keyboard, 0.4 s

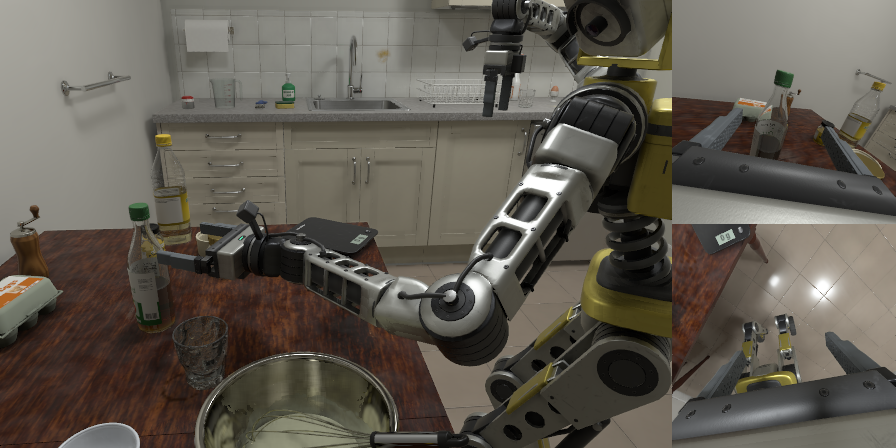R 359 144 1054, 0 100 0, 56 0 83, 110. L -251 327 720, -95 -1 31, 31 -3 95, 110. Camera 1261, 0 38 93, 100 -1 0

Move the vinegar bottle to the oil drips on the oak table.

L> a34 f32 w5 k2 q13 l6
